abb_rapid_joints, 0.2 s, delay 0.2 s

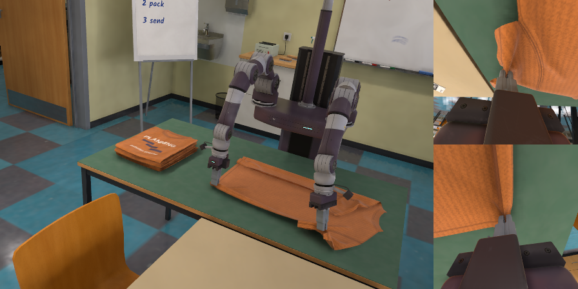R joints 1 47 37 66 0 25 -90, 521 -193 30, 8 0 -100, 100 0 8, 4. L joints 5 60 19 57 -21 32 -103, 613 282 62, 19 21 -96, -90 43 -9, 4. Torso joints 698. Base. Camera 1775 386 820, -83 -39 -41, -46 88 10
T_ROB_R: MoveAbsJ [0.5,46.8,37.1,66.3,-0.1,25.3,-90.5], vmax, fine, tool0;
T_ROB_R: g_MoveTo 4.2;
T_ROB_L: MoveAbsJ [5.3,60.5,19.5,57.3,-20.6,32.0,-103.4], vmax, fine, tool0;
T_ROB_L: g_MoveTo 3.9;
Set_torso [697.8];
Set_base [0.0,0.0,0.0];

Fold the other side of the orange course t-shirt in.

T_ROB_R: MoveAbsJ [0.8,37.7,42.4,74.7,1.6,16.0,-92.3], vmax, fine, tool0;
T_ROB_R: g_MoveTo 6.4;
T_ROB_L: MoveAbsJ [5.9,43.7,27.7,71.2,-25.2,24.0,-90.9], vmax, fine, tool0;
T_ROB_L: g_MoveTo 5.4;
Set_base [0.1,0.0,0.0];
